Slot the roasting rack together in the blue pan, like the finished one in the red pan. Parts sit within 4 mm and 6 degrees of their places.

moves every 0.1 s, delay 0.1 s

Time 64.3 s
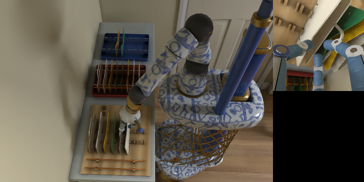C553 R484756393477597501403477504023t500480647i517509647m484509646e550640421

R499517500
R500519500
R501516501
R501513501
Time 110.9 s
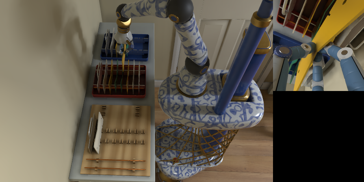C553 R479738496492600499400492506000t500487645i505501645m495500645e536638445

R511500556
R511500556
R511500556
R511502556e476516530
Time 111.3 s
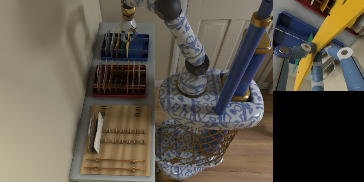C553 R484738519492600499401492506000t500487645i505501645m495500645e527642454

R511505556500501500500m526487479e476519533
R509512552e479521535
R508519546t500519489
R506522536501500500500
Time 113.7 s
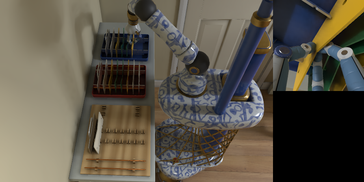C553 R489772551492600499401492507000t500487645i505501645m495500645e507667485

Rt500514492i480490485m520490485
Rt500505498i493496496m507496496
Rt500499500i501500500m499500500
Rt500499500i501501500m499501500
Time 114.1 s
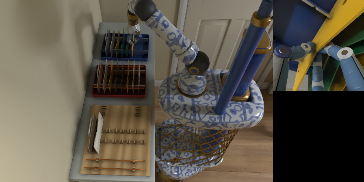C553 R489772551492600499401492507001t500486645i506501645m494501645e507667485

R500501500t500499499i501501499m499501499
Rt500499499i501501499m499501499
Rt500494500i506503500m495503500
Rt500492501i508506501m491506501
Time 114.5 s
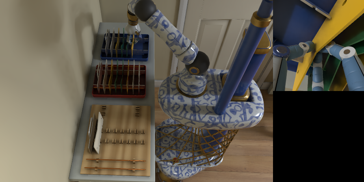C553 R489772551492600499401492507006t500484645i508503645m492502645e507667485

Rt500494501i508506501m492506501
Rt500499501i505505501m494505501
Rt500502501
Rt500503501i501501501
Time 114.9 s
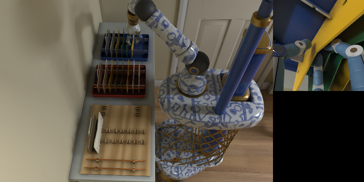C553 R489772551492600499401492507023t500478646i516509646m484508646e507667485

hold
hold
hold
R500489500
R500476500500500499500
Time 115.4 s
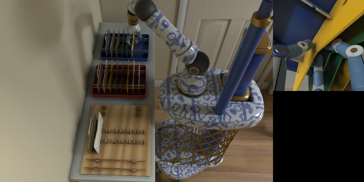C553 R489772551492600499401492507023t500480647i517509647m483509646e507667485

R500464499500500498500
R499459496500500496500
R495456486500500495500e504485477
R492458474500500495500e505483469
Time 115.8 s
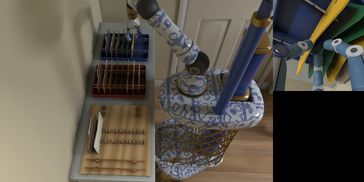C553 R489759550495600499400495507023t500480647i517509647m483509646e510661480

R489470460500500498500e509480463
R488485450500500501500e513478461
R486495445500499503500e515480462
R486498444
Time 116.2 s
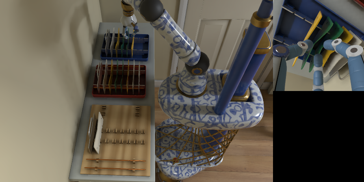C553 R485747535497600500400497507023t500480647i517509647m483509646e513653466

R486500444500500502500
R486500444500500502500
R486499444499500502500
R485499444499500503500e518490474
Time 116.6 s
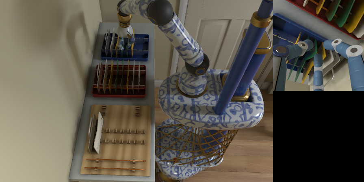C553 R479746512494600501400494506023t500480647i517509647m483509646e521646451

R486500445e518492475
R486500444500499502500e518494477
R486500444500499503500e517495479
R486499444499500503500
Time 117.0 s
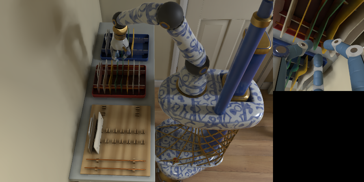C553 R473746488491600501401491506023t500480647i517509647m483509646e529642441

R486499444499500503500
R486500445
R486500444500499502500
R486500444499499503500e508504478
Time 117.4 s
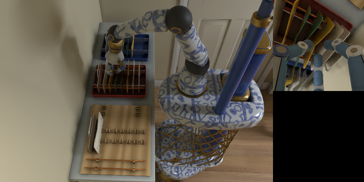C553 R466746465487599501401487506023t500480647i517509647m483509646e535641432

R486500444499500503500
R486500444499500503500
R486500444
R487500444500499503500
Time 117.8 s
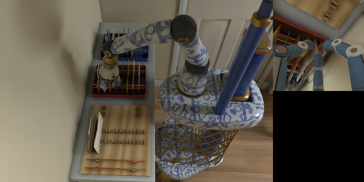C553 R460746442484599501401484506023t500480647i517509647m483509646e537643422

R487500444500499503500
R487500444499499503500e502514473
R486501445499500503500
R486503445499500504500
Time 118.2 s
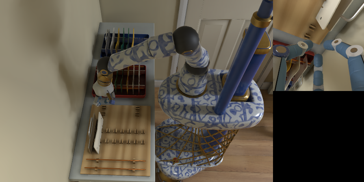C553 R454746418481598501402481505023t500480647i517509647m483509646e538648412

R488511450
R490519459
R493523475
R497521489
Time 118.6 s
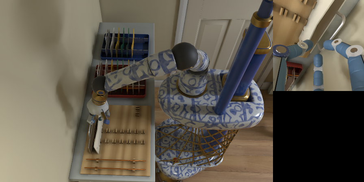C553 R449750398478597501403478505023t500480647i517509647m483509646e537656401

R500512498
R500504500
hold
hold
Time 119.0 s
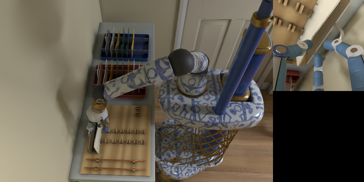C553 R448756395477597501403477505023t500480647i517509647m483509646e535659399

R500508501
R500517501
R500519501
R500516501
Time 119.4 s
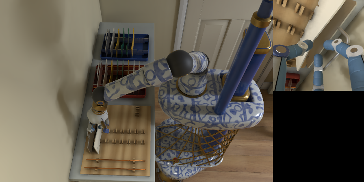C553 R448761395477597501403477505023t500480647i517509647m483509646e533661399

R501513500e498507494
R501512500
R500512500
R500511501
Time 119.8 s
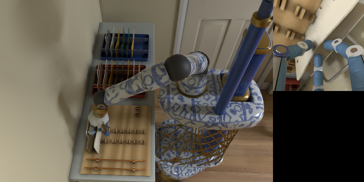C553 R448766395477597501403477505023t500480647i517509647m483509646e532663397

hold
R500502500
R500500500
hold
Rt500503500i498499500m502499500
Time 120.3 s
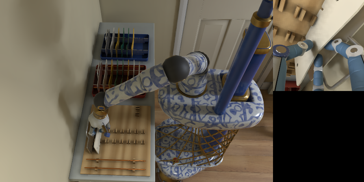C553 R448769395477597501403477505023t500480647i517509647m483509646e531665396

Rt500506500i496498500m504498500
Ri496498500
Rt500501500i496498500m504498500
Ri496497500m504498500
